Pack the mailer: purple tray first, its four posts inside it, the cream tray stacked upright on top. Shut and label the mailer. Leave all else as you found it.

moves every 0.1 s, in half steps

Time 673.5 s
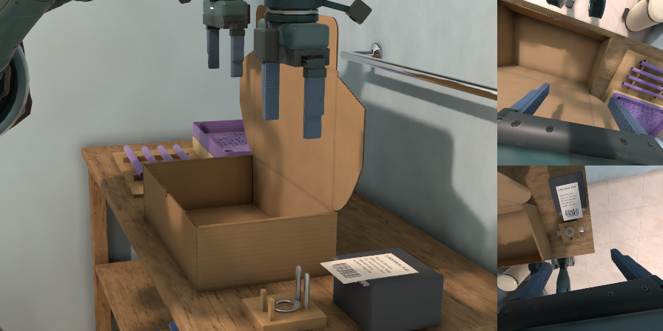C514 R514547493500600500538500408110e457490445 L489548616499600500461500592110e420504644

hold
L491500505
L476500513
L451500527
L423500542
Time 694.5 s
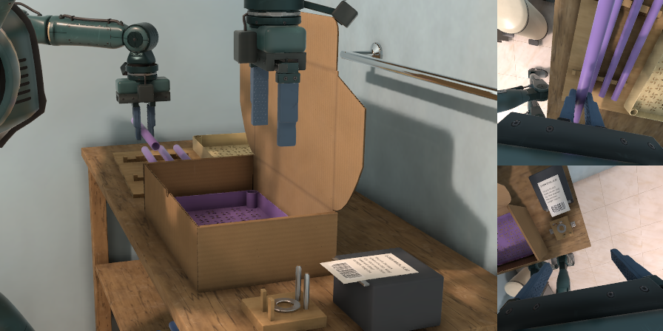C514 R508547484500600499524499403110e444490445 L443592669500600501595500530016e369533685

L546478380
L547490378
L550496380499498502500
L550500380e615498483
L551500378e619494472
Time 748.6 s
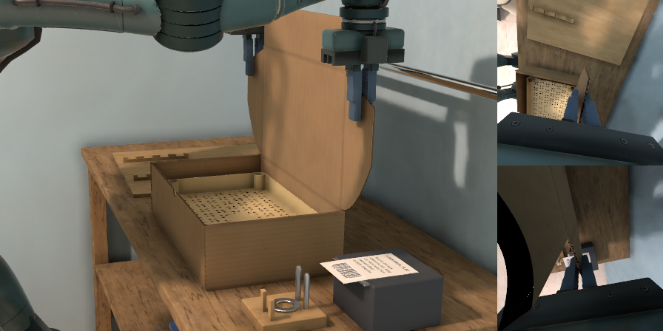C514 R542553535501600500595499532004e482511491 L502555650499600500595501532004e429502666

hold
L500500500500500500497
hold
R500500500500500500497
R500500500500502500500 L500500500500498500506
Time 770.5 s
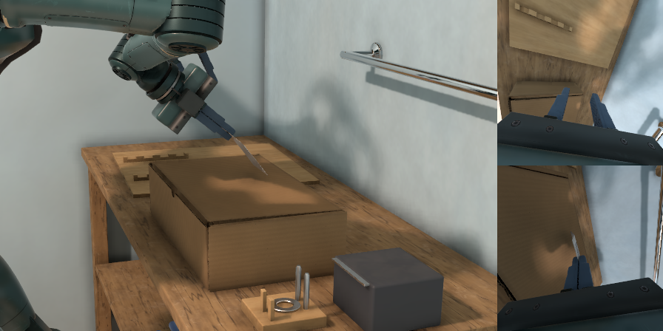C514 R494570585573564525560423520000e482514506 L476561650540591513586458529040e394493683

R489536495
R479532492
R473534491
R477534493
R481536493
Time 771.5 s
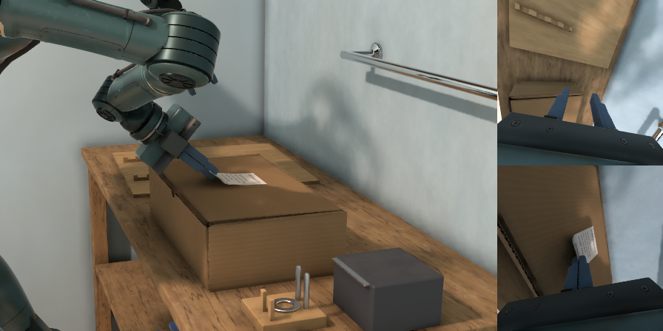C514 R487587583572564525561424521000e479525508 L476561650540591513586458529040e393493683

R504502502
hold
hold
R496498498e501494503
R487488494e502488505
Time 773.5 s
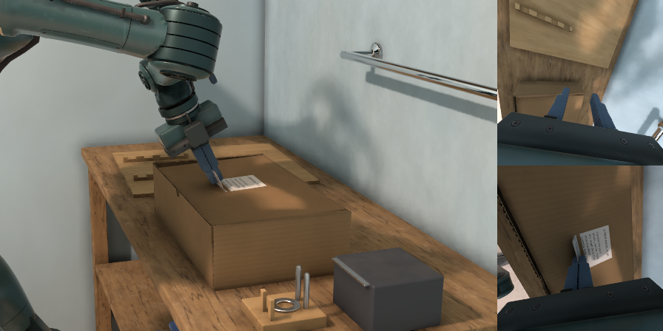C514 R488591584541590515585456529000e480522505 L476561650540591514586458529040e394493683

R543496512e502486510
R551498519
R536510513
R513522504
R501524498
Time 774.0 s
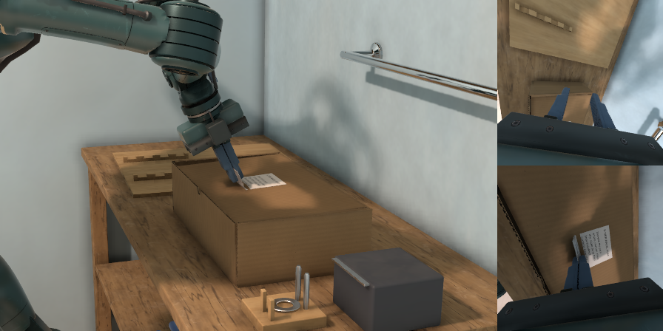C514 R497590587541590514586457529000e480521507 L476561650540591514586458529040e394493683

R501520498
R511508501
R524494505
R545492513
R549496518
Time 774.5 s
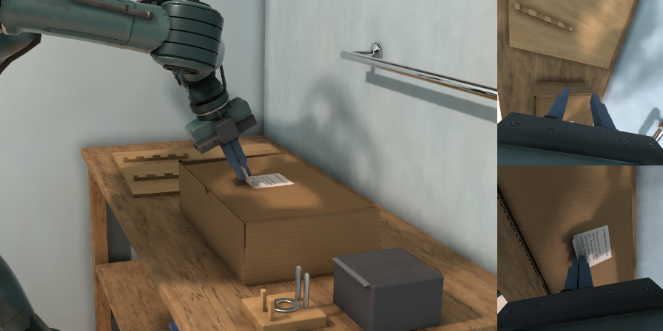C514 R502590588540591514586458529000e480520508 L476561651540591513586458529040e394493683

R532512511
R511524505
R500520500
hold
hold
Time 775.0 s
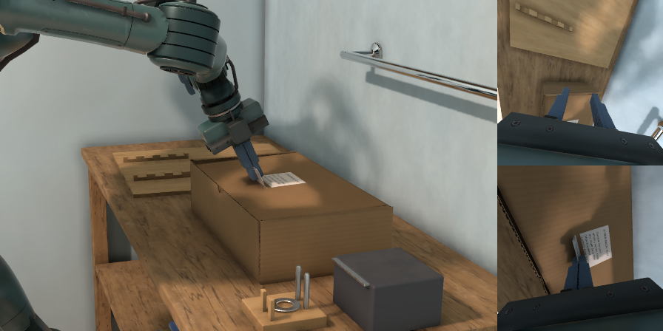C514 R506590589541590514585456529000e480521510 L476561650540591514586458529040e394493683

hold
R498508495499500502540
R496490489
R495456478499500502500
R490428462e514450458
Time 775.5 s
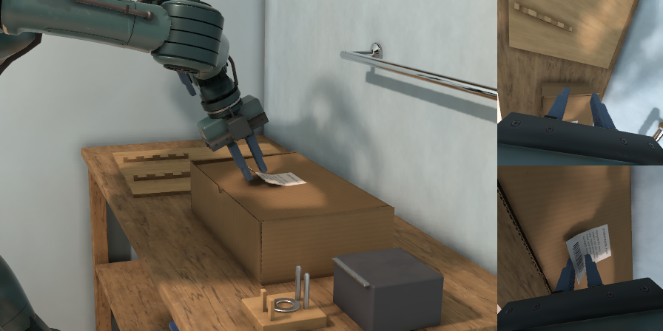C514 R505587587540590513586457529023e481519507 L476562651540591513586458529040e394493683

R491428437e513448433
R493438414
R497448394
R500454379
R502456374
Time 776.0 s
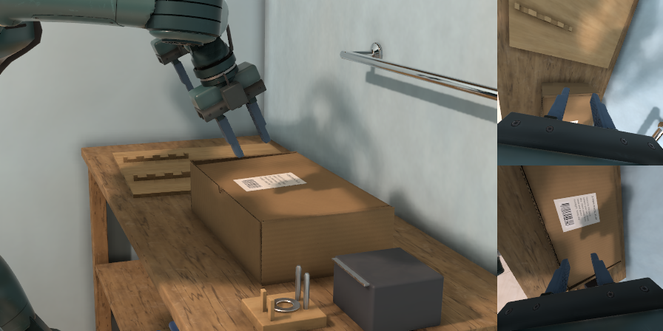C514 R504570564540590514586457529040e481508482 L476561650540591513586458529040e393493683

R501458376
R500460379e453470383 Le500498500
R499462386
R499470412
R499482444
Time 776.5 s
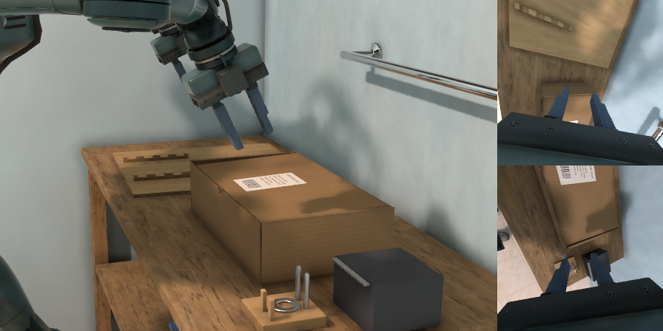C514 R503560534540590514586457529040e469502453 L476561650540591513586458529040e393493683

R500492473
R500498491498500499500
hold
R500500500
R503502504500500500460
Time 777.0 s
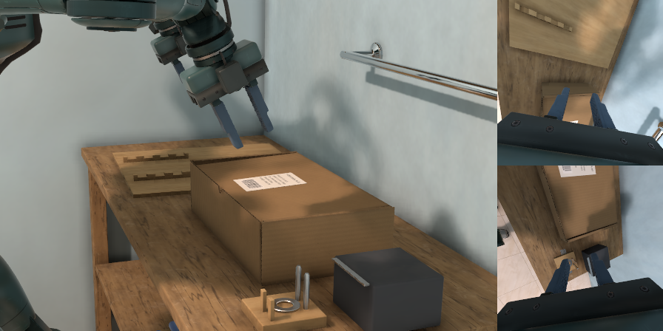C514 R503559531540590514586457529040e467502450 L476561650540591513586458529040e394493683

R506506519
R512514539
R524526574500498500500
R532536603
R537540619500498500500e551518617
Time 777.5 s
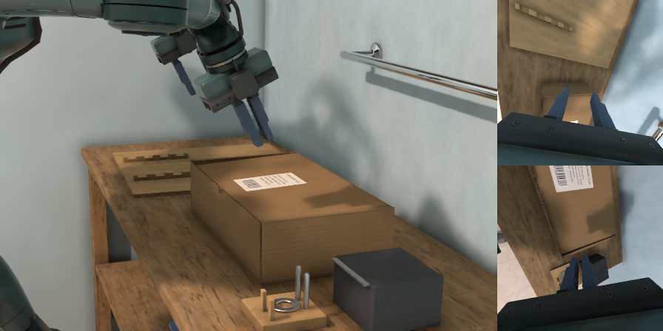C514 R508564545540591514585458530004e475505464 L476561650540591514586458529040e394493683

R538540621500498500500e542516623
R537542623
R537544623500498500500
R537542623
R535542618501498498500
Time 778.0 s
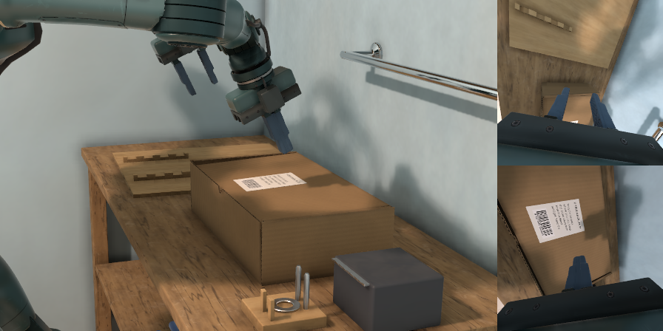C514 R519575578539591514585459532000e482512498 L476561650540591514586458529040e394493683

R528544596
R518548571503498499500
R510546547
R505542527
R503534513e492512521
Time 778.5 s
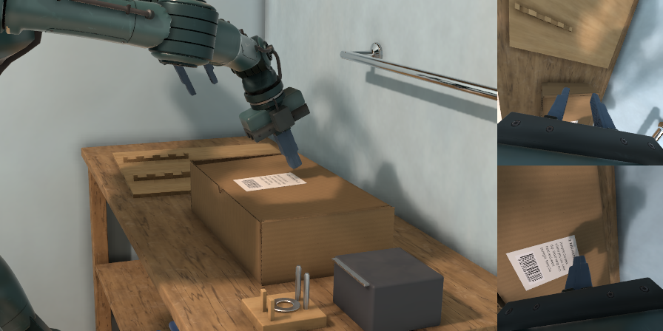C514 R523587595539591515585458532000e478520518 L476561650540591514586458529040e394493683

R501524503
R502510501
R500502500
R498484499
R495470497
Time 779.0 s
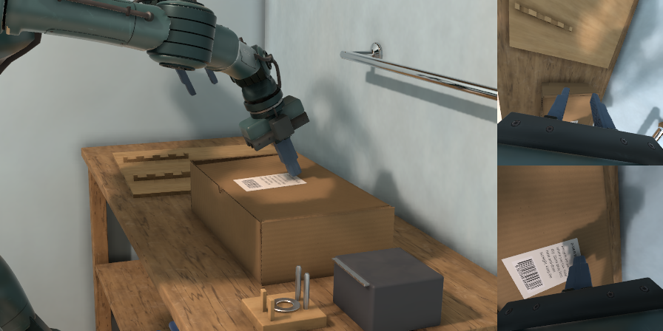C514 R523589596540591515585458532000e478520519 L476561650540591513586458529040e394493683

R477472488
R457486483
R459506484
R472524488
R486530493
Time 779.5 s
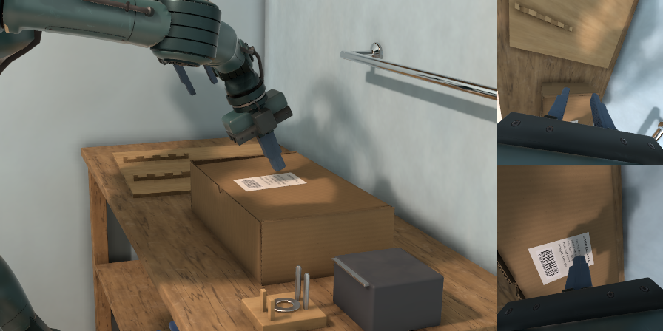C514 R515588592540590515585457532000e480519513 L476561650540591513586458529040e393493683

R494522499
R497512501
R500502500
R500484500
R495470497
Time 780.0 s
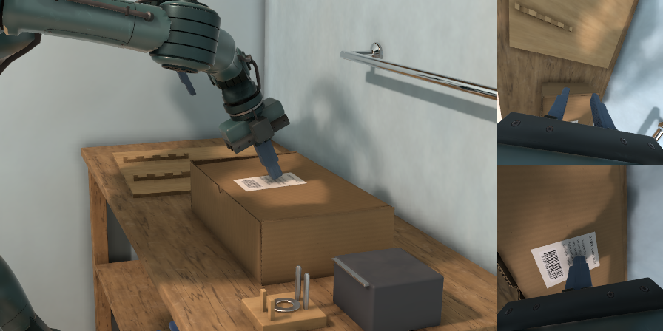C514 R514590592540591515585458532000e479520513 L476561650540591513586458529040e394493683

R474472489
R458488481e506488479
R461508483e504496484
R472524488
R485528495
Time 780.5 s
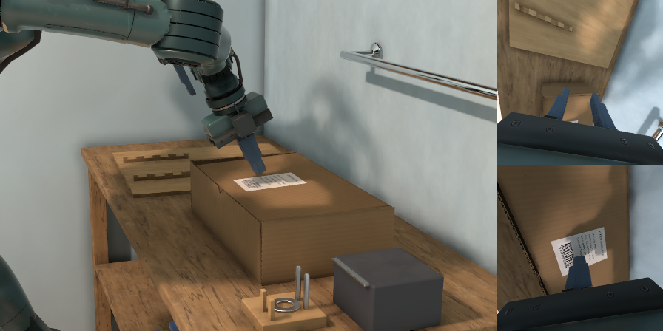C514 R506588589540590515585457532000e480519509 L476561650540591513586458529040e394493683

R494522499
R492512498
R487504496
R478500489
R469500487
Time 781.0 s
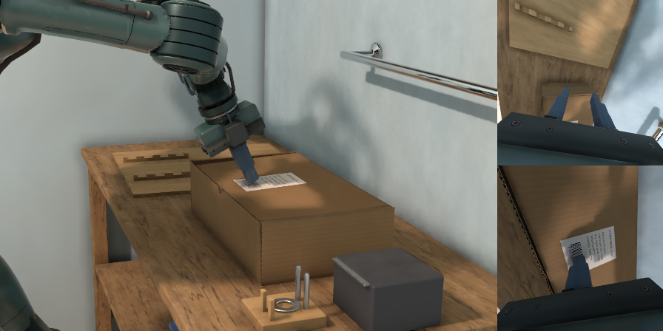C514 R503591588540590515585457532000e480520508 L476561650540591513586458529040e394493683

R462500486
R461500485
R460500482
R459500484
R461500485
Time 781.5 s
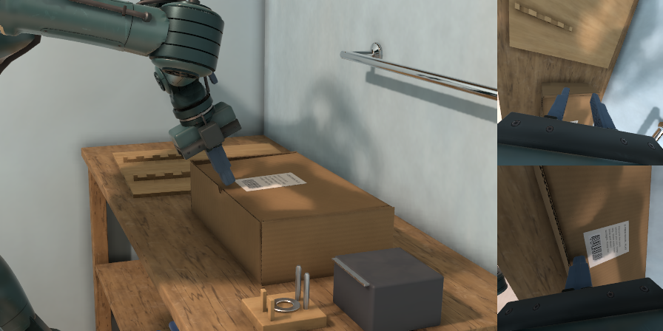C514 R492591584540590515585457532000e481521504 L476561650540591513586458529040e394493683

R464502487e501496498
R474502489
R485500495
R493500496
hold
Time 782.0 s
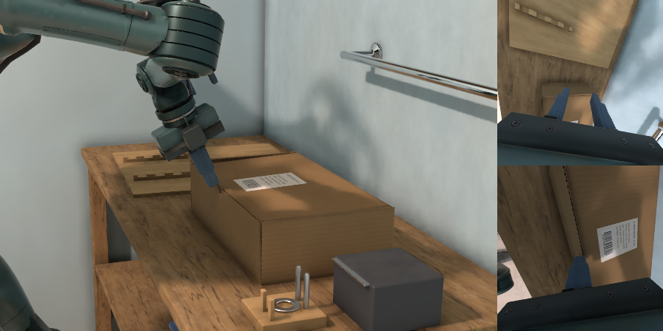C514 R486592581540590515585457532000e481521503 L476561650540591513586458529040e394493683

hold
hold
R497488496500500500540
R495472491
R494448481
R495432469500502500500
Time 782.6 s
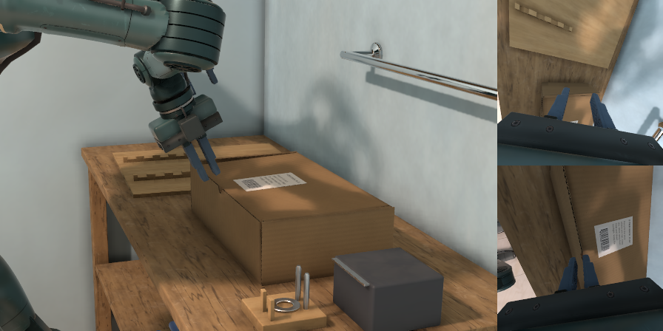C514 R485586579540590515585457532017e481518501 L476561650540591513586458529040e394493683

R507430450
R519438429
R534450410498502499500
R544458397e483460389
R547460392499502502500
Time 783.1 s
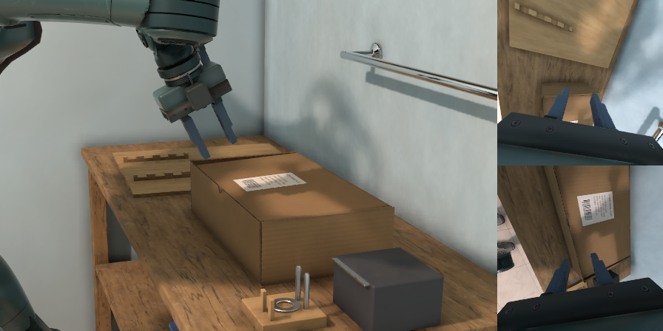C514 R491570559541590514585457531040e480507479 L476561650540591513586458529040e393493683

R547458392499502502500
R547460396500502500500
R543464405
R532474427498502499500
R520482454
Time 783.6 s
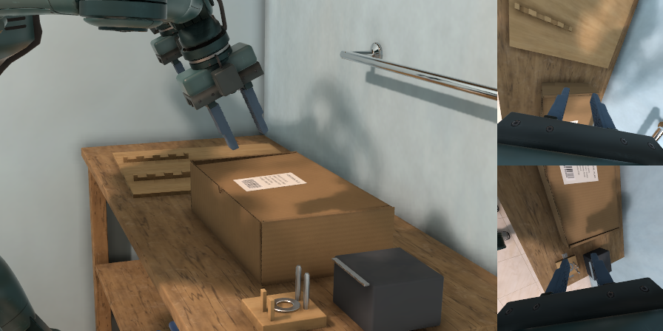C514 R502560533540590514586457529040e468502452 L476561650540591513586458529040e393493683

R511492478
hold
hold
hold
R505506516500500500460
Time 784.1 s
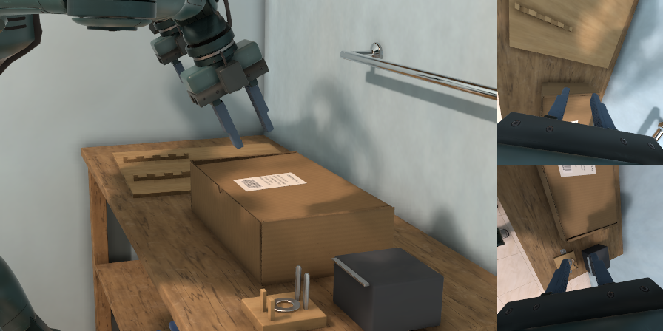C514 R503559531540591513586457529040e467502450 L476561650540591513586458529040e393493683

R512514535
R520526563e540502560
R525534588500498500500
R531540605
R534542611
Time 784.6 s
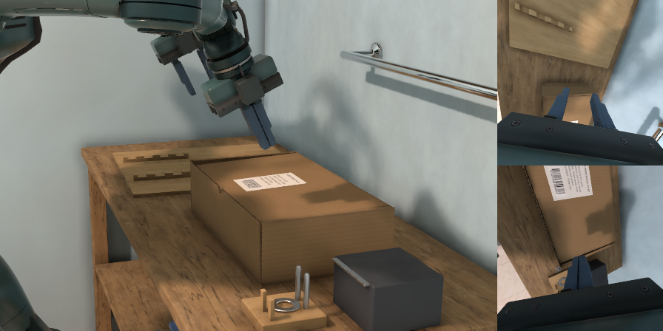C514 R510567552540591513585458530000e477504468 L476561650540591514586458529040e394493683

R534542611502498501500
R534542611
R534542611501498498500e513524614
R534542611501498498500
R531542605
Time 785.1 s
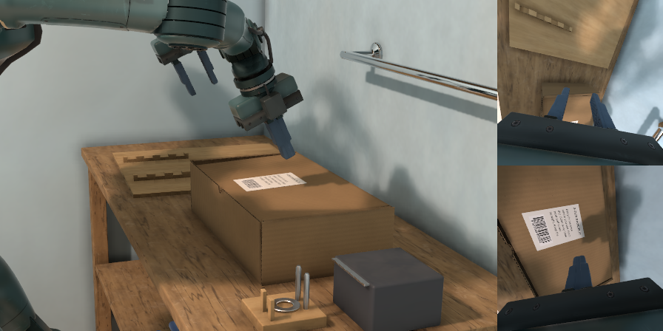C514 R520579581539591514585458532000e482512499 L476561651540591514586458529040e394493683

R527544594501498498500
R518544571
R509544549
R505542527
R502538514
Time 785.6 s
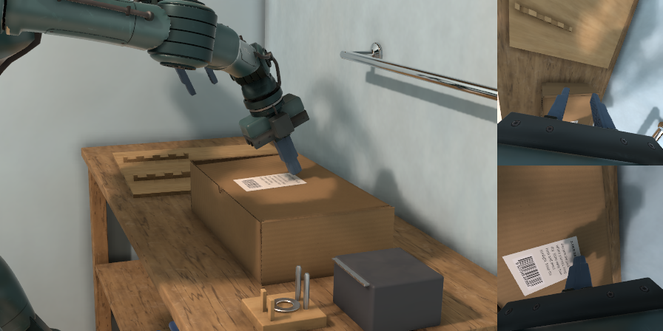C514 R523590595540591515585458532000e478521518 L476561650540591514586458529040e393493683

R502526505
R502516501
hold
hold
R500502500
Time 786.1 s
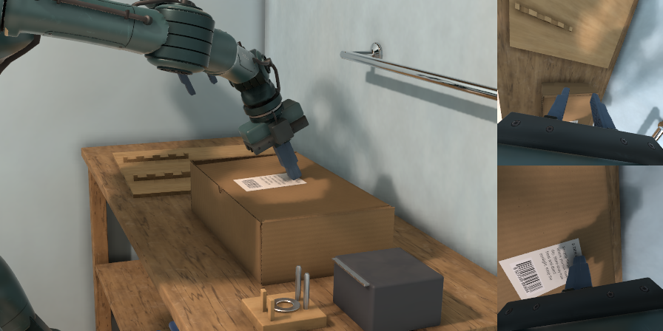C514 R523592596541590515584457532000e477522519 L476561650540591514586458529040e393493683

R498492499
R489480495e507480486
R478472489
R465482485
R457502483
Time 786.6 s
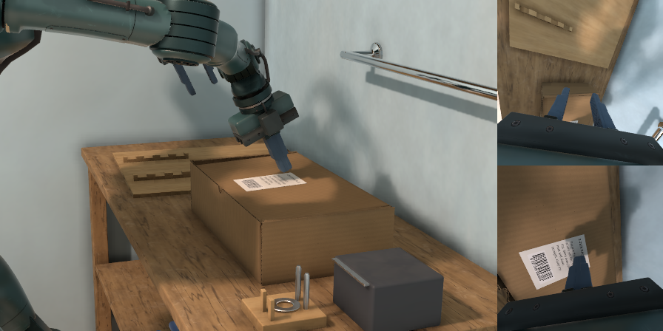C514 R517588593540590515584457532000e479519516 L476561650540591513586458529040e393493683

R470518488
R487528494
R496526498
R498518499
R498510499
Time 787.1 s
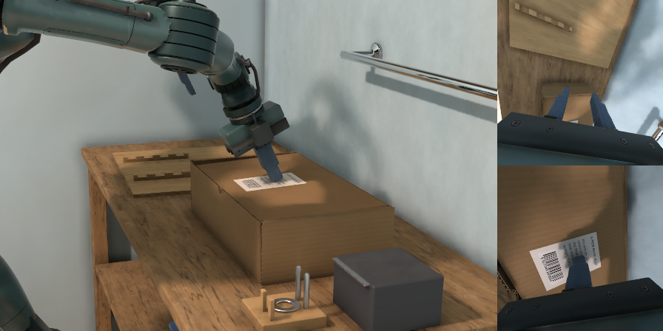C514 R515592592541590515584457532000e479521514 L476561650540591513586458529040e394493683

R498508499
R498500499
R495488497
R485478495
R476474490
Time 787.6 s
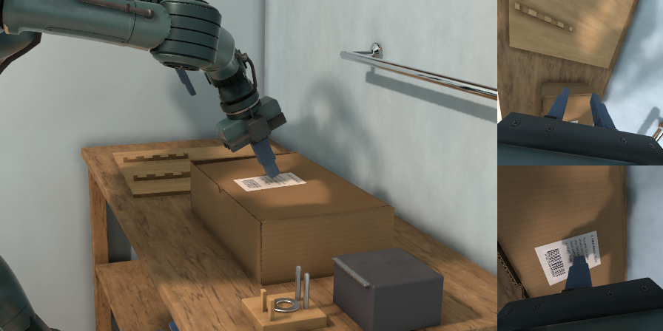C514 R512589591540590515584457532000e480520512 L476561650540591513586458529040e394493683

R464488487
R461504483e504492482
R472520488
R489528495499500502500
R496526500
